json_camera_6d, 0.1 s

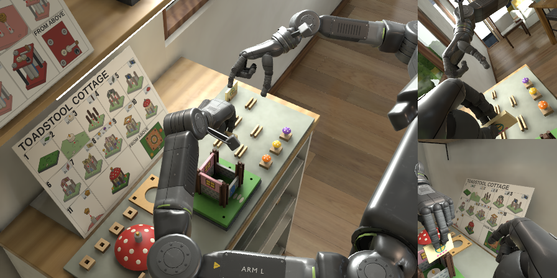R 99 -134 1349, -25 96 13, -96 -24 -12, 51, tips 15 1 124, 15 91 125, 6 43 74, -10 40 66, -21 39 59. L 40 -19 1284, 14 45 88, -48 81 -34, 2, tips 15 -37 125, 23 -54 125, 7 -53 126, -10 -42 57, -22 -41 52. Base. Camera 2014, 0 -65 -76
{"right": {"position": [0.099, -0.134, 1.349], "rotation": [0.088, 0.152, -0.984, -0.963, -0.238, -0.123], "gripper": 0.051, "thumb": [0.015, 0.001, 0.124], "index": [0.015, 0.091, 0.125], "middle": [0.006, 0.043, 0.074], "ring": [-0.010, 0.040, 0.066], "little": [-0.021, 0.039, 0.059]}, "left": {"position": [0.040, -0.019, 1.284], "rotation": [0.868, 0.374, -0.325, -0.476, 0.813, -0.335], "gripper": 0.002, "thumb": [0.015, -0.037, 0.125], "index": [0.023, -0.054, 0.125], "middle": [0.007, -0.053, 0.126], "ring": [-0.010, -0.042, 0.057], "little": [-0.022, -0.041, 0.052]}, "base": [0.000, 0.000, 0.000]}

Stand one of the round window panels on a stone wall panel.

{"right": {"position": [0.115, -0.131, 1.356], "rotation": [0.183, 0.276, -0.944, -0.955, -0.178, -0.237], "gripper": 0.051, "thumb": [0.015, 0.001, 0.124], "index": [0.015, 0.092, 0.125], "middle": [0.006, 0.044, 0.074], "ring": [-0.010, 0.040, 0.066], "little": [-0.021, 0.040, 0.059]}, "left": {"position": [0.045, 0.006, 1.280], "rotation": [0.850, 0.398, -0.345, -0.520, 0.738, -0.430], "gripper": 0.000, "thumb": [0.016, -0.045, 0.122], "index": [0.023, -0.052, 0.124], "middle": [0.006, -0.049, 0.124], "ring": [-0.011, -0.041, 0.058], "little": [-0.021, -0.041, 0.053]}, "base": [0.000, 0.000, 0.000]}
